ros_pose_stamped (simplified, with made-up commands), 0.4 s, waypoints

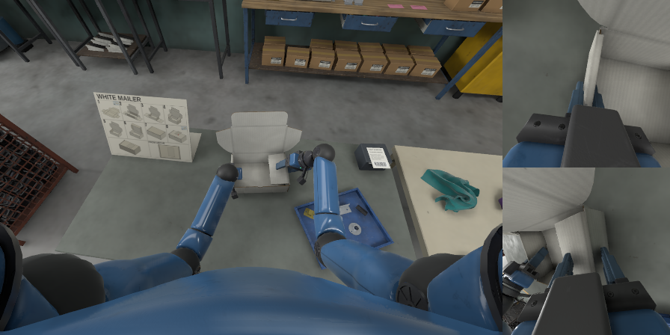R 573 -146 76, 26 49 -83, 3 -86 -50, 54. L 570 87 26, 50 1 -87, 3 -100 0, 13. Base. Head 0 58. Camera 97 0 841, 53 0 -85, 0 -100 0
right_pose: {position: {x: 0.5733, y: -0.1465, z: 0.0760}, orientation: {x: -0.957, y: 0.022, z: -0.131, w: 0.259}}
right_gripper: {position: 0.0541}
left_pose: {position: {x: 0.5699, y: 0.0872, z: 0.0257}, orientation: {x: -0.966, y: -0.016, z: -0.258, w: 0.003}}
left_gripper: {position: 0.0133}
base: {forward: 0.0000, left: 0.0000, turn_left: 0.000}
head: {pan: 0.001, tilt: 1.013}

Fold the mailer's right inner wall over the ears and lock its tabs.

right_pose: {position: {x: 0.5734, y: -0.1398, z: 0.0569}, orientation: {x: -0.977, y: 0.009, z: -0.173, w: 0.125}}
right_gripper: {position: 0.0537}
left_pose: {position: {x: 0.5700, y: 0.0870, z: 0.0193}, orientation: {x: -0.963, y: -0.016, z: -0.267, w: 0.002}}
left_gripper: {position: 0.0037}
base: {forward: 0.0000, left: 0.0001, turn_left: 0.000}
